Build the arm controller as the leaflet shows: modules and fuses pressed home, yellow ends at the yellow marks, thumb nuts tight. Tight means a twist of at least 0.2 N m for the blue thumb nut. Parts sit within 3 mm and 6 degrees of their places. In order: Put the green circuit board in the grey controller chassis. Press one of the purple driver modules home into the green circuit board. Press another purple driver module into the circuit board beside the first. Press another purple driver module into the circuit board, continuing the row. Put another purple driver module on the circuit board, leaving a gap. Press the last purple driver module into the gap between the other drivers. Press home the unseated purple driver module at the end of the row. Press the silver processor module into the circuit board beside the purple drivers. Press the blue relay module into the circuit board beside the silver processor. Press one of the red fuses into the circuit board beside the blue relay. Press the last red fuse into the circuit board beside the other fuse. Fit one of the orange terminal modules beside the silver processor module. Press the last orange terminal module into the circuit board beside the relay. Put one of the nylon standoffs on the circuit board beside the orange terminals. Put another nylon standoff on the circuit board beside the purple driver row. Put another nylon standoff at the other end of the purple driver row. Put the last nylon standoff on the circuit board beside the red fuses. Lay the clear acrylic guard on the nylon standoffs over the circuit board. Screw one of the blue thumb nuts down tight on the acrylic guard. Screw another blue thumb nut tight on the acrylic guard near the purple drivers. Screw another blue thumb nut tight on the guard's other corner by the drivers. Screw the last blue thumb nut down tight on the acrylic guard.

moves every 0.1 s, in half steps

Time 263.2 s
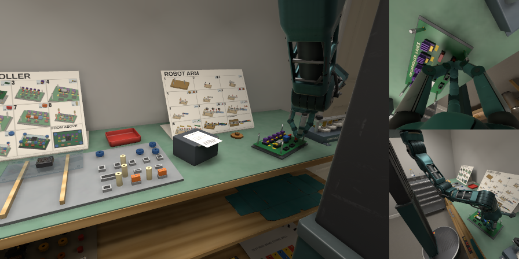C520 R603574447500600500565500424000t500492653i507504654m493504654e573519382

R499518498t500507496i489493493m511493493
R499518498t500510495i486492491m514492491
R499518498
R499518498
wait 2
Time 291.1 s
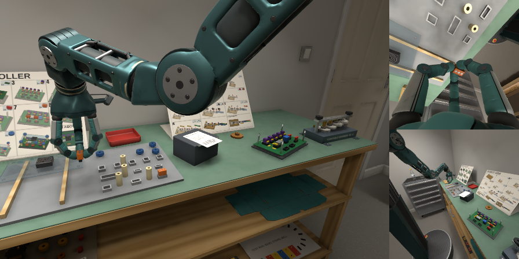C520 R431559365501599490546491412007t500492648i512507651m488507651e500508331

R502536502i490493494
R502548502i490493494
R502554502i490493494
R500552500i490493494
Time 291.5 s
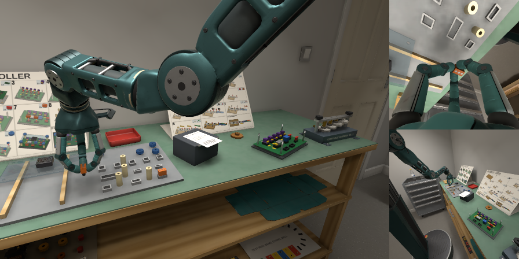C520 R432569365501599490546490412007t500492648i512507651m488507651e500508331

R500548500500500500500t500503499i489492494m512492493
R500544500i489492494
R500532500i488491493m513492492
R500520500t500503498i488491492m514491491
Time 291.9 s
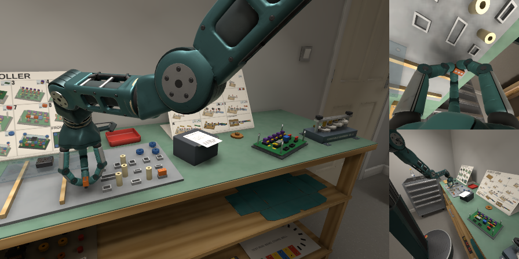C520 R432578365501599489546490412007t500492648i512507651m488507651e499507331

R500516500i488491492m514491491
R500516500i488491492m513491491
R500514500t500501499i490492494m512492493
R500508500i490492494m512493493
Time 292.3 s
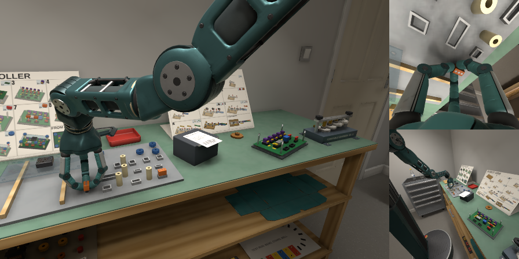C520 R432581365501599489546490412007t500492648i512507651m488507651e499507331

R500504500i490492494
Ri490492494
Rt500502499i489492493m512492492
Ri490492494m511492493
Rt500501500i493494496m509494495
Ri497498499m503498499
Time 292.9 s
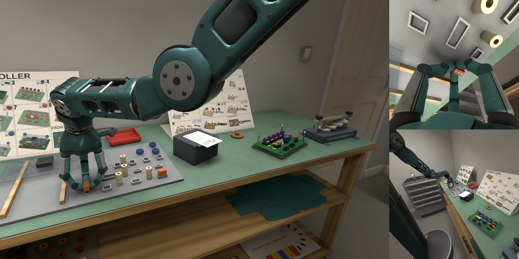C520 R432581365501599490546490412007t500492648i512507651m488507650e499507331

Rt500499500i501500500m499500500
Rt500498500
Rt500497500i501501500m499501500
Rt500497500i502501500m498501500
